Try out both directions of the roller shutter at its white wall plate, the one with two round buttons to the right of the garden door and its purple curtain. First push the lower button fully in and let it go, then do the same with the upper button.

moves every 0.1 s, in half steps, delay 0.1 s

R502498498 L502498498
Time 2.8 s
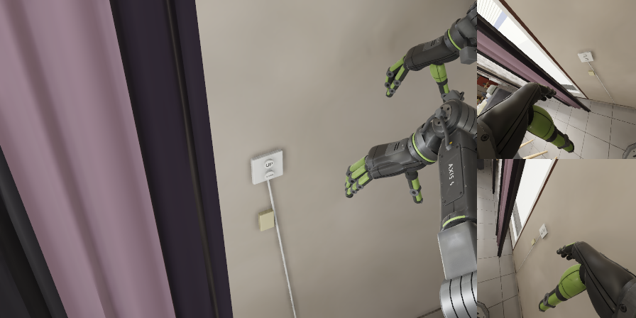C542 R582714534499600500407499537096t515488623i521606624m504606625r487607622l472604602e646696581 L555720470500600500593500464096t515512623i521394624m504394625r487393622l472396602e573690387

Lt507496501i500497499m500499500
Lt537474501i501491496m500491499r500496499
Lt558443487i503475486m500478495r499487495l497496497
Lt550418467i505470479m500461483r497472485l494491493
Lt510412453i505470475m500465479r496469480l490484486
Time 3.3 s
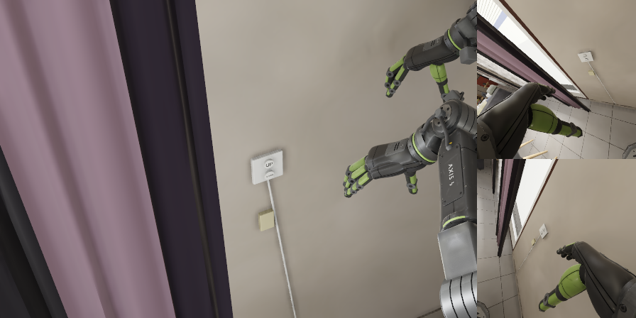C542 R582714533499600500407499537096t515488623i521606624m504606625r487607622l472604602e646696581 L555720470500600500593500464089t552489624i522385620m504384624r487388620l471395602e573690387

Lt485438464i503484485r496479484l491484485
Li501495495m501491491l494492492
Lt488490495i501499499m501499499r499498498
Lt494502506i501510509m500523516r500512510l499501500
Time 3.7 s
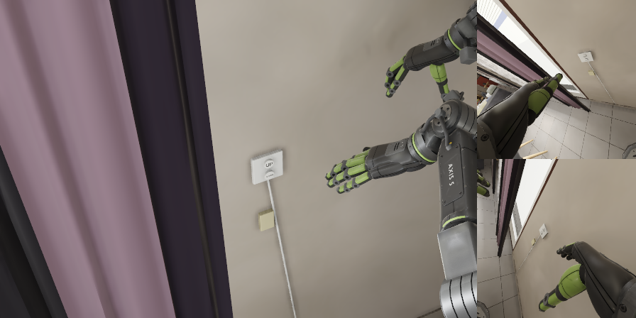C542 R582714533499600500407499537096t515488623i521606624m504606625r487607622l472604602e646696581 L555720470500600500593500464032t563401577i527358599m504349603r483358601l462381590e573690387

Lt491511513i502515513m500581519r504560521l503525513
Lt484517516i502527518m501606480r507598492l511566504
Lt479518511m501581443r507586450l516577471
Lt482512506i500514507r504543440l511551450
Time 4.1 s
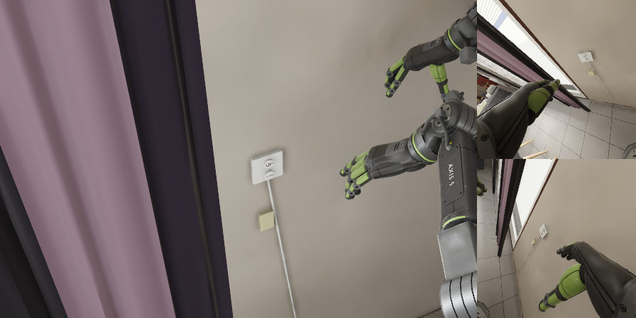C542 R582714533499600500407499537096t515488623i521606624m504606625r487607622l472604602e646696581 L555720470500600500593500464000t550409589i529375613m504427620r486419620l467412606e573690387

Lt490507502i500506503
Lt497503500m500499493l503499484
Lt500502501r500500496l501499495
L500506506504500500500t500502500
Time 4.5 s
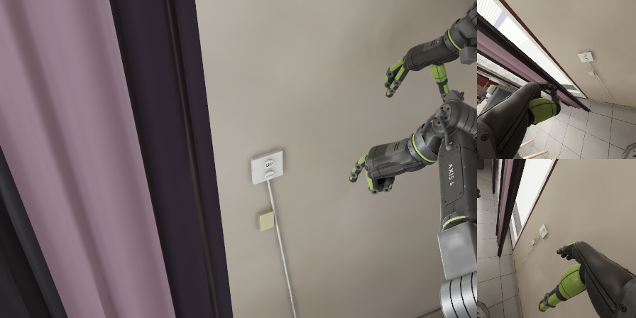C542 R582714533499600500407499537096t515488623i521606624m504606625r487607622l472604602e646696581 L555720470500600500593500464000t533420594i529389621m505460565r490462560l478463556e573690387

L493518514510498500500t500501500m500500499
L487534523518494501500
L480548533524494503500
L476560543530492503500
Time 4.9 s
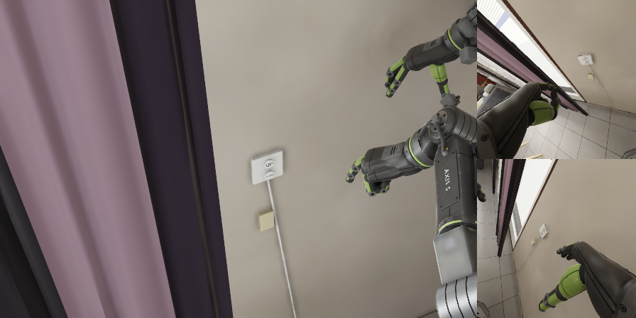C542 R582714533499600500407499537096t515488623i521606624m504606625r487607622l472604602e646696581 L553724474500600507594503466000t533422594i529390621m505459564r490463558l478463554e572693387

L472568551534490502500
L469572555538490502500
L469572555538492504500e471550511
L469570557538492504500e471552517
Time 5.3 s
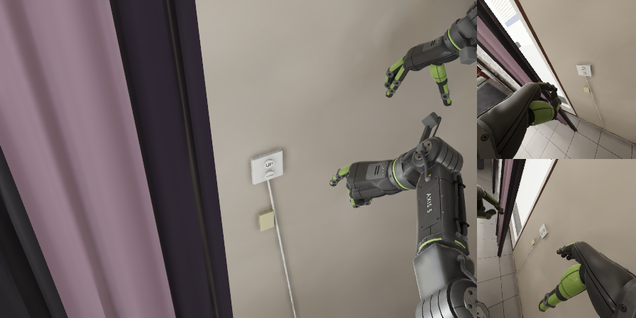C542 R582714533499600500407499537096t515488623i521606624m504606625r487607622l472604602e646696581 L546739485497595530596512474000t533422594i529390621m505459564r490463558l478463554e566702388

L471570557538490504500
L469572559538490504500
L469570561538490504500
L467570561538490502500
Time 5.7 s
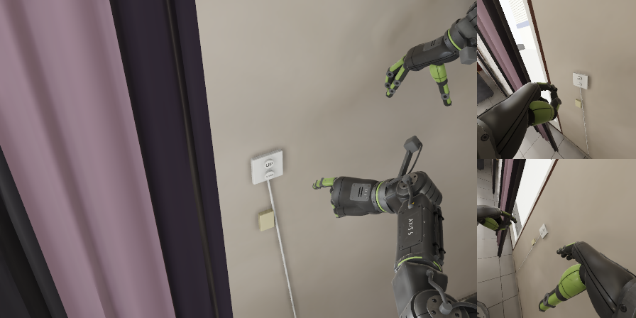C542 R582714533499600500407499537096t515488623i521606624m504606625r487607622l472604602e646696581 L539754498491584554597520484000t533422594i529390621m505459564r490463558l478463554e559715392

L467568561538490502500e478594541
Re500500500 L467568561538488504500e484596547
L465568562540488504500e492598552
L467564559536490504500e500600548
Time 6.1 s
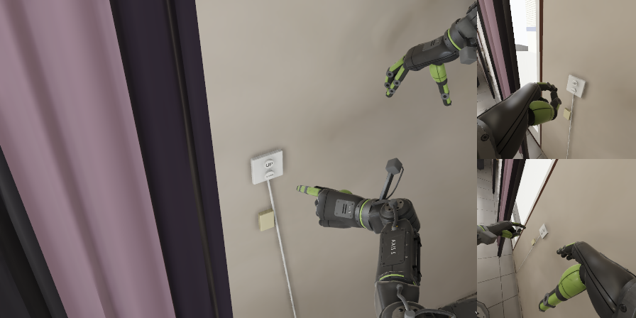C542 R582714533499600500407499537096t515488623i521606624m504606625r487607622l472604602e646695581 L532769512486566573597524497000t533422594i529390621m505459564r490463558l478463554e554734402

L472554553532490503500e510606545
L476542541526492503500e518602535
L481530527520494503500e523586525
L487518513512494501500e517556515
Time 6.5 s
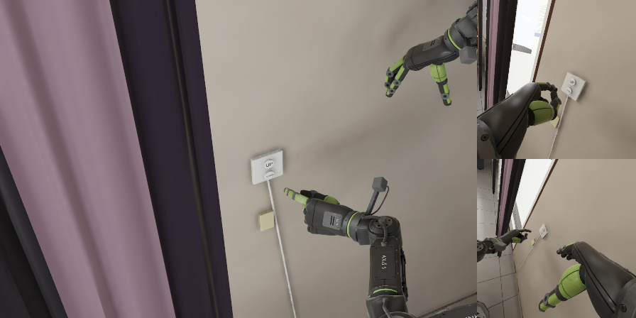C542 R582714534499600500407499537096t515488623i521606624m504606625r487607622l472604602e646695581 L526781524480548586596526508000t533422594i529390621m505459564r490463558l478463554e556755411

hold
hold
L500494498500500502500
R502498498
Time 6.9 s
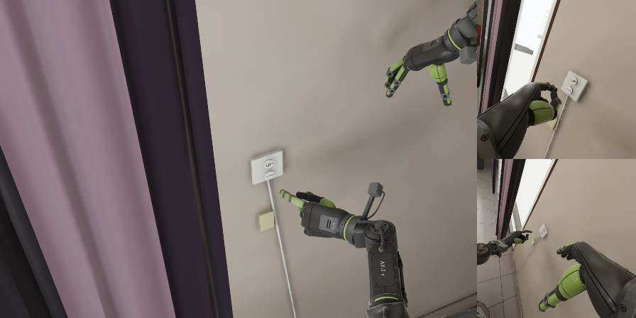C542 R582714534499600500407499537096t515488623i521606624m504606625r487607622l472604602e646695581 L524783526478543587596525512000t533422594i529390621m505459564r490463558l478463554e558762413

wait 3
L502496498
hold
L502496496
hold
hold
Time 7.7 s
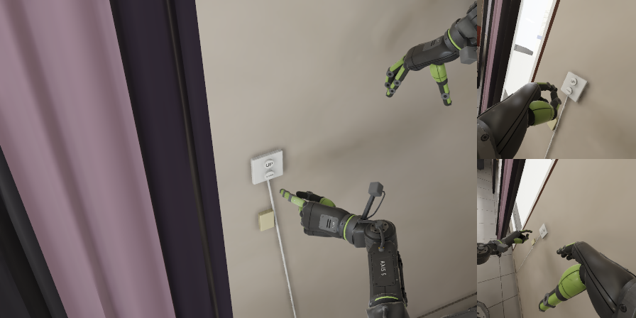C542 R582714534499600500407499537096t515488623i521606624m504606625r487607622l472604602e646695581 L524783526478543587596526511000t533422594i529390621m505459564r490463558l478463554e558762412

L495500514e505514514
L487502529e509524530
L482506543
L478506549
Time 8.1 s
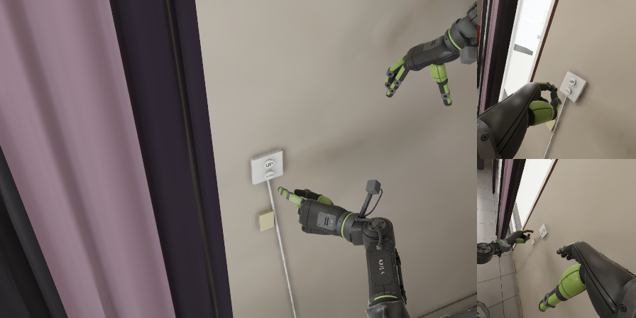C542 R582714533499600500407499537096t515488623i521606624m504606625r487607622l472604602e646695581 L523783529478543587596526511000t533422594i529390621m505459564r490463558l478463554e559764415

L480502549
L482500543
L486498533
L491498524
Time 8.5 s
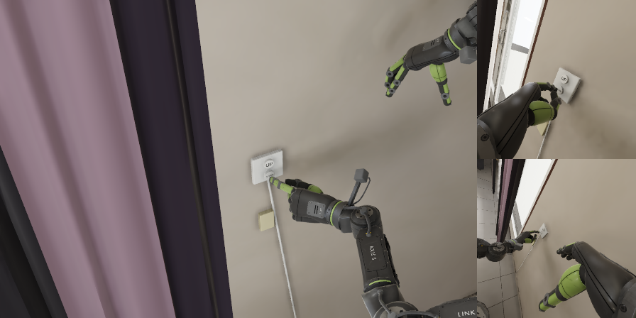C542 R582714534499600500407499537096t515488623i521606624m504606625r487607622l472604602e646695581 L518785540478543587596526511000t533422594i529390621m505459564r490463558l478463554e560766426

L493496518
L493498522
L493502522
L495504522
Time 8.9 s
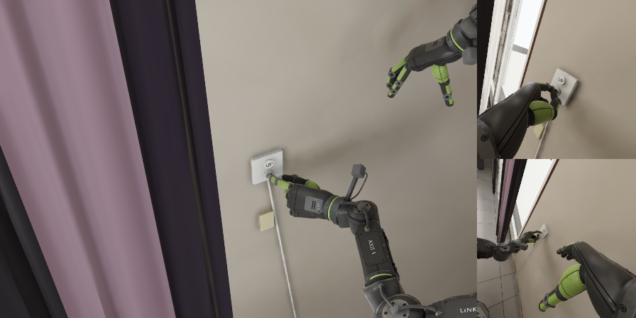C542 R583714532499600501407499537096t515488623i521606624m504606625r487607622l472604602e646696581 L516784542476542587595527514000t533422594i526393622m505459564r490463558l478463554e561766430

Li504496498
Li505495498
hold
L495504518i506495498
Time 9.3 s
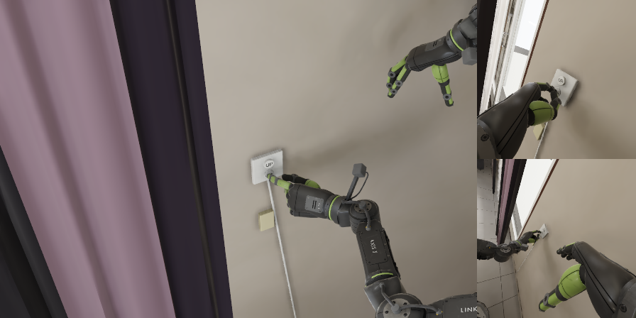C542 R583714533499600501407499537096t515488623i521606624m504606625r487607622l472604602e646696581 L516784542474541587595527516000t533422594i525393622m505459564r490463558l478463554e562767431

Li506495498
Li507494498
L500502504i507494498e490482490
L507502488i508494498e487482473
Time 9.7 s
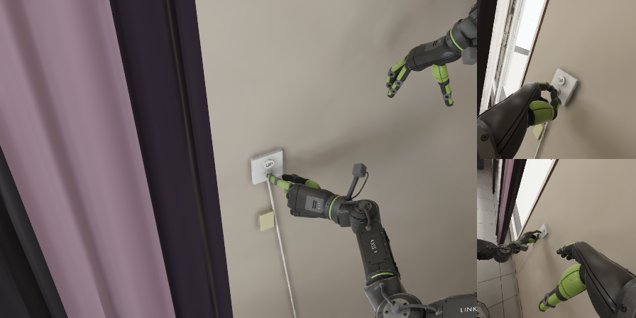C542 R583714533499600501407499537096t515488623i521606624m504606625r487607622l472604602e646696581 L516784543474541587595527516000t533422594i526392622m505459564r490463558l478463554e562767431

L509496478i507496498
L515490471
L515476469i502500500
L511468474i497502501
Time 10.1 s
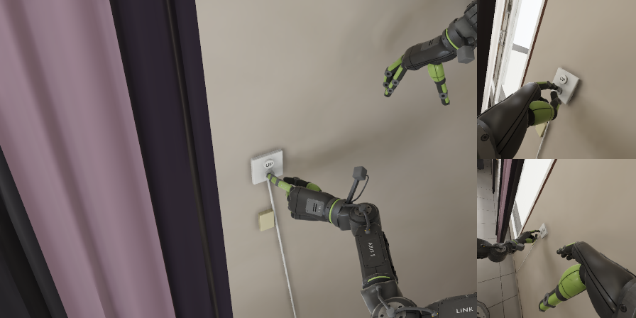C542 R582715534500600500407500537096t515488623i521606624m504606625r487607622l472604602e646695581 L518784540477543587596526512000t533422594i534387619m505459564r490463558l478463554e560765426

L504466490i495503502
L500468502
R500500502 L495474514i498502501
L493482520
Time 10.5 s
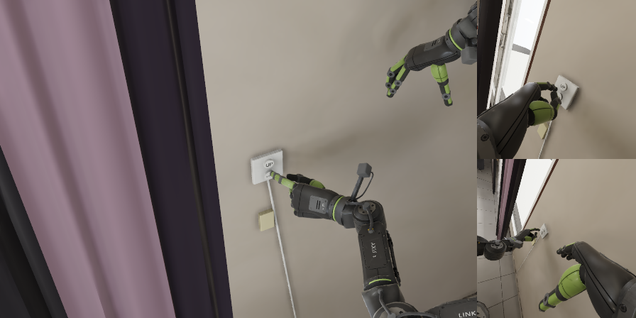C542 R582714533499600500407499537096t515488623i521606624m504606625r487607622l472604602e646695581 L519778537478543587596526512000t533422594i530389621m505459564r490463558l478463554e558762423

L495490522e499488524
L493494518e499488522
R502496496 L495496516
L495498516
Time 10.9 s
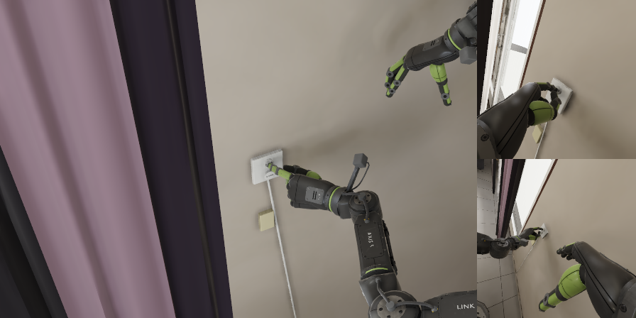C542 R582715534500600500407499537096t515488623i521606624m504606625r487607622l472604602e646696581 L517776541478543587596526512000t533422594i529391622m505459564r490463558l478463554e558760427

L495500514
Li502498499
Li503497499
hold
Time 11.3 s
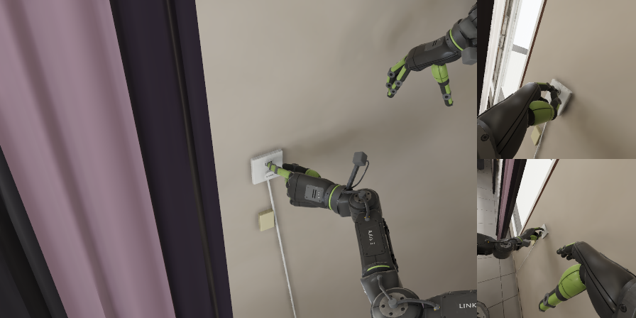C542 R583714533499600501407499537096t515488623i521606624m504606625r487607622l472604602e646696581 L517775542476542587595527513000t533422594i527392622m505459564r490463558l478463554e559760429

R500500502 L498502510
L502502498i504496498
L509502482
L518498457i504496498
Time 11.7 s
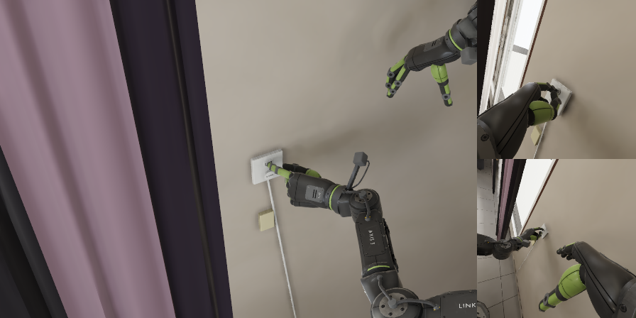C542 R582714533499600500407499537096t515488623i521606624m504606625r487607622l472604602e646696581 L517775542476542587595527513000t533422594i528391622m505459564r490463558l478463554e559761429

R504496498 L527496431e493500430
L536496410i499501501e496500414
L541498402i497502501e500498406
L534498415
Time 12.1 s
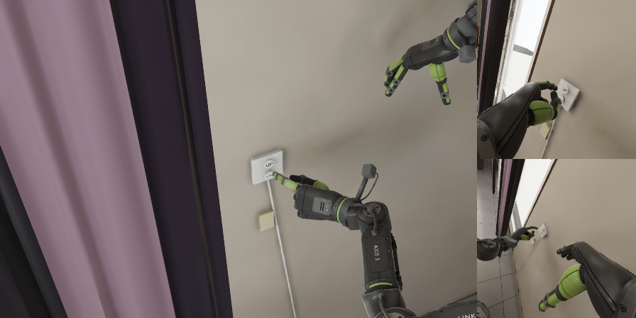C542 R582714534499600500407499537096t515488623i521606624m504606625r487607622l472604602e646695581 L522775530477543587596526512000t533422594i531388620m505459564r490463558l478463554e558761415

L525500439
L514500467i500501500
R500500500 L507500488
hold
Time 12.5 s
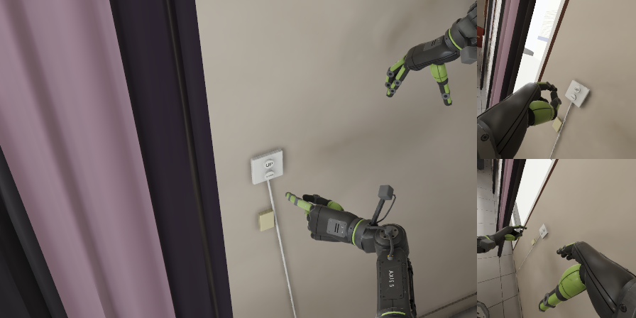C542 R582714533499600500407499537096t515488623i521606624m504606625r487607622l472604602e646696581 L527776516478543587596526512000t533422594i529390621m505459564r490463558l478463554e559761402

hold
hold
hold
hold
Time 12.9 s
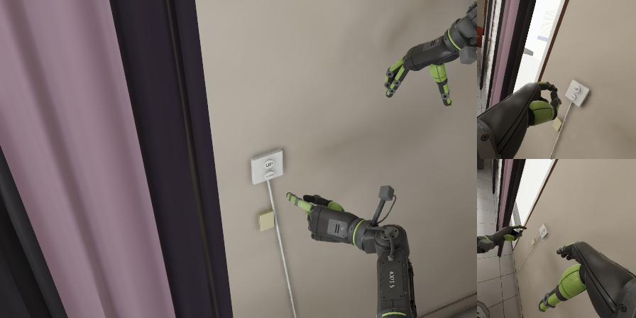C542 R582714534500600500407499537096t515488623i521606624m504606625r487607622l472604602e646695581 L527776516478543587596526511000t533422594i529391621m505459564r490463558l478463554e559761402

hold
hold
hold
hold
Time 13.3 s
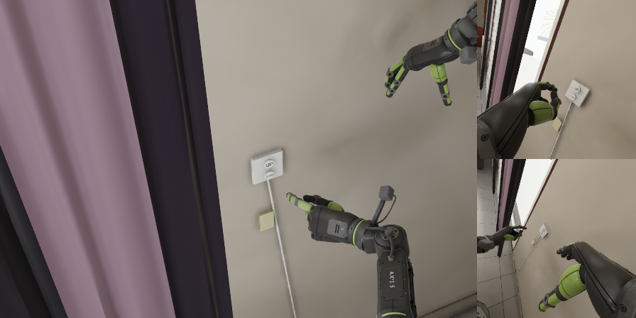C542 R582714533499600500407499537096t515488623i521606624m504606625r487607622l472604602e646695581 L527776516478543587596526511000t533422594i529391621m505459564r490463558l478463554e559761402

hold
hold
hold
hold
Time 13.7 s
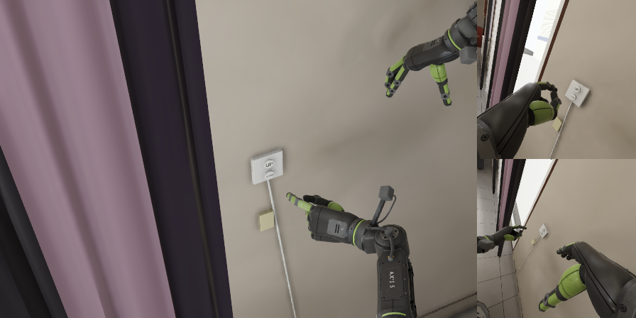C542 R582714533499600500407499537096t515488623i521606624m504606625r487607622l472604602e646695581 L527776516478543587596526511000t533422594i529391621m505459564r490463558l478463554e559761402

done
